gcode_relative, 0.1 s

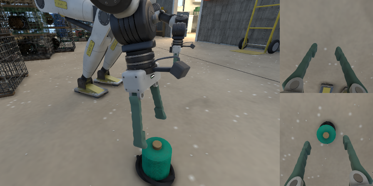R 563 -438 161, 18 -2 -98, -9 -100 0, 108. L 490 210 128, 0 0 -100, 8 -100 0, 61. Camera 658 -706 402, -38 81 -44, 91 42 -1

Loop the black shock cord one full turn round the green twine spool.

T1 G91 G1 X-2.4 Y0.5 Z15.0
T2 G91 G1 X0.0 Y0.1 Z0.0
